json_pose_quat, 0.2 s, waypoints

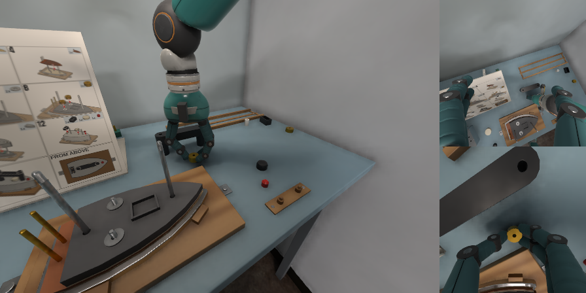R 493 13 23, 0 0 -100, -12 -99 0, 15, tips 0 -16 145, 12 17 147, -12 16 146. L 539 182 402, 50 -6 -86, -1 -100 6, 126, tips 0 75 145, 12 -74 147, -12 -74 147. Base. Head -8 32. Camera 197 -12 226, 84 -12 -53, -14 -99 0
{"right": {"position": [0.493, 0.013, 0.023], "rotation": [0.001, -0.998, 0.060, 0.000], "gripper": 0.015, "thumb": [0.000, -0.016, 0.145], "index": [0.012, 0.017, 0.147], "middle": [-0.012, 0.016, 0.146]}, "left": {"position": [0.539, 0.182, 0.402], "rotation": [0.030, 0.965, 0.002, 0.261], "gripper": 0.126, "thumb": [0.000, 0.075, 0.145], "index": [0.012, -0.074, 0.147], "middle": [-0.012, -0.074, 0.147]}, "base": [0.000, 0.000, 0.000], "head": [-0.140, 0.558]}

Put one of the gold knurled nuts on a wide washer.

{"right": {"position": [0.486, 0.021, 0.041], "rotation": [0.001, -0.999, 0.053, 0.000], "gripper": 0.001, "thumb": [0.000, -0.002, 0.139], "index": [0.012, 0.004, 0.142], "middle": [-0.012, 0.006, 0.143]}, "left": {"position": [0.539, 0.182, 0.403]}, "head": [-0.141, 0.556]}
